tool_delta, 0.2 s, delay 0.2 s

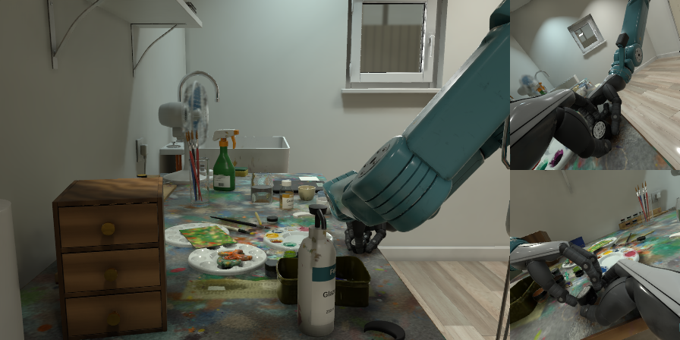R 235 350 998, -42 45 -79, -88 1 47, 13, tips 16 25 124, 15 65 125, 6 41 64. L 229 331 988, 22 93 31, -3 32 -95, 41, tips 15 -19 125, 23 -75 126, 6 -75 126. Camera 1122, 0 17 99, 100 0 0

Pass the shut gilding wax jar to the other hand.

R501500500500500500488t504540482i507461480m500500500 L497501502497507510490t499498500i500507500m500507500
